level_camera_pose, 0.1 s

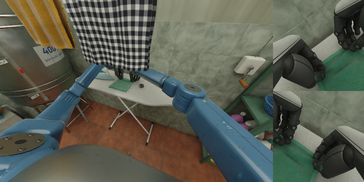R -48 557 815, -20 97 14, 24 -9 97, 1, tips 23 60 173, 30 81 176, 6 83 176, -17 82 173, -39 83 155. L -168 557 867, 18 98 -5, -57 7 -82, 1, tips 22 -53 175, 30 -69 178, 6 -81 177, -18 -71 173, -39 -73 155. Camera 1460, 0 66 76, 100 0 0
R488639454480597514524491597001t500500500i500500500m500500500r500500500l500500500 L458639467518598495443507418001t500500500i500500500m500500500r500500500l500500500

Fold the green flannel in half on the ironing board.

R488640454480597513524492597000t500503499i500497499m500498500r500499500 L458640467518598494443506418000t501489497i499508497m500503499r500501500l500501500
